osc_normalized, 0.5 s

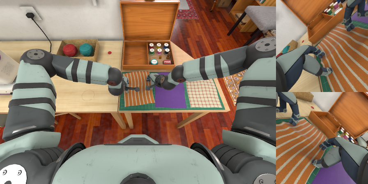R 482 -72 773, -1 22 -98, 99 15 3, 46, tips 13 10 105, 20 69 105, 5 69 105, -8 34 55. L 462 65 772, 3 -16 -99, -99 -13 -1, 46, tips 13 -10 104, 20 -69 106, 5 -69 105, -8 -34 56. Base. Head 0 62. Camera 119 0 1360, 47 0 -89, 0 -100 0

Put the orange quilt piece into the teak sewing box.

[-0.001, 0.003, -0.048, 0.000, 0.000, 0.000, -0.15, 0.000, 0.000, 0.000, 0.000, 0.000, 0.000, 0.000, 0.000, 0.000, 0.000, 0.000, 0.000, -0.005, 0.000, -0.042, 0.000, 0.000, 0.000, -0.13, 0.000, 0.000, 0.000, 0.000, 0.000, 0.000, 0.000, 0.000, 0.000, 0.000, 0.000, 0.000, 0.000, 0.000, 0.000, 0.000, 0.000]
